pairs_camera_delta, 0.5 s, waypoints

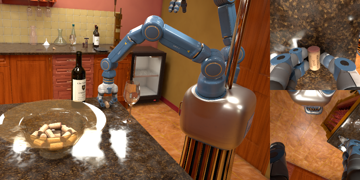R 243 -444 1404, -9 94 33, -57 23 -79, 115, tips 0 -72 116, 15 70 117, -15 70 117. L -154 68 1415, -9 94 33, 94 -3 33, 20, tips 0 20 117, 15 -22 118, -15 -22 118. Camera 576, 9 -94 -33

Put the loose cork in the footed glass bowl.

R: position x=+0 y=+0 z=+0 | L: position x=-2 y=-26 z=-26 rotation rx=+0.4 ry=-7.2 rz=+0.6 grip=-16 thumb thumb_x=+0 thumb_y=-10 thumb_z=-7 index index_x=+0 index_y=+8 index_z=-4 middle middle_x=+0 middle_y=+8 middle_z=-4
